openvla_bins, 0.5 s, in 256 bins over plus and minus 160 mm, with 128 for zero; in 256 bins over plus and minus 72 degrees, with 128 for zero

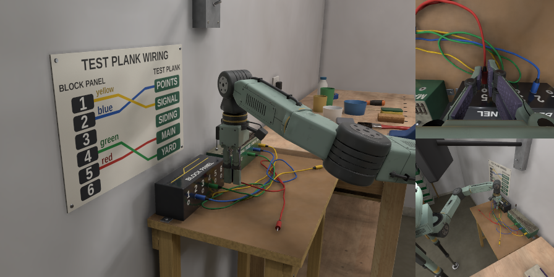R 70 100 1014, 1 96 28, -42 26 -87, 10. Base. Camera 1304, 0 -96 -28

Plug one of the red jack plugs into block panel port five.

125 132 131 127 128 129 1 128 128 128
